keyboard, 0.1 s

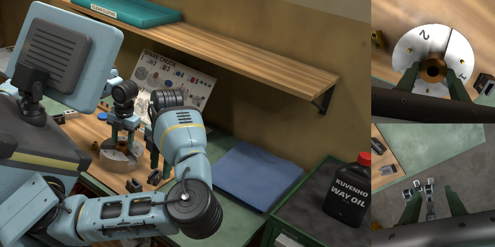R 4 662 873, 0 100 0, 63 0 -77, 45. L -141 805 1200, -1 100 -1, 92 0 -40, 52. Base. Camera 893, 6 50 86, 99 -11 0

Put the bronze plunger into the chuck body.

L> d1 f2 x10
